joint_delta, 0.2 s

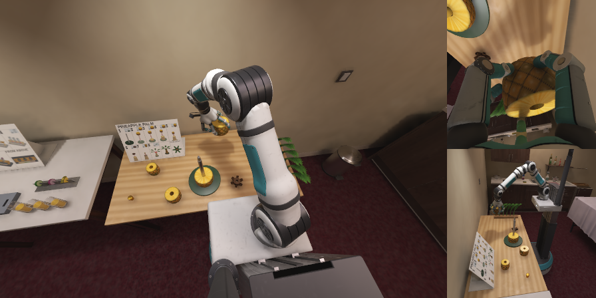R joints -22 37 91 -20 58 105, 617 141 1115, 4 -30 -95, 32 -90 30, 119, tips 0 -33 146, 43 -16 146, 51 70 147, -49 67 148, -39 -14 146. Torso joints 852. Base. Camera 14 178 1786, 55 -8 -83, -14 -99 0

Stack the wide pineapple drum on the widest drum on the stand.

R452463517513544564485t500516494i474510490m487482505r519476504l521510492 B500500500
